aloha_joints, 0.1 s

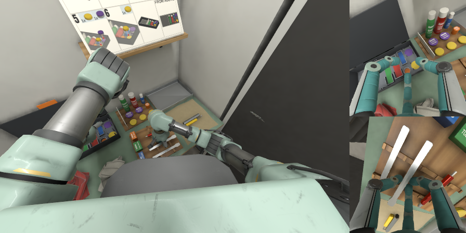R joints 37 2 -64 89 81 -129 88, 399 43 847, 0 0 -100, 91 42 0, 14, tips 0 -22 147, 11 7 144, -7 7 144. L joints 93 -14 140 140 26 -109 7, 430 370 1014, 74 20 -65, 42 -89 20, 39, tips 0 28 147, 24 -14 146, -24 -14 146. Torso joints 509. Base. Head -5 55. Camera 98 -5 1532, 57 -5 -82, -9 -100 0
[1.631, -0.240, 2.441, 2.445, 0.449, -1.906, 0.118, 0.28, 0.000, 0.028, 0.147, 0.024, -0.014, 0.146, -0.024, -0.014, 0.146, 0.639, 0.041, -1.108, 1.557, 1.407, -2.253, 1.534, 0.10, 0.000, -0.022, 0.147, 0.011, 0.007, 0.144, -0.007, 0.007, 0.144, 0.509, 0.000, 0.000, 0.000, -0.087, 0.959]

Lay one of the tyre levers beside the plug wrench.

[1.631, -0.240, 2.441, 2.445, 0.449, -1.905, 0.118, 0.28, 0.000, 0.028, 0.147, 0.024, -0.014, 0.146, -0.024, -0.014, 0.146, 0.667, 0.075, -1.091, 1.583, 1.467, -2.286, 1.545, 0.00, 0.000, -0.005, 0.139, 0.012, -0.001, 0.142, -0.006, -0.007, 0.140, 0.509, 0.000, 0.000, 0.000, -0.088, 0.958]
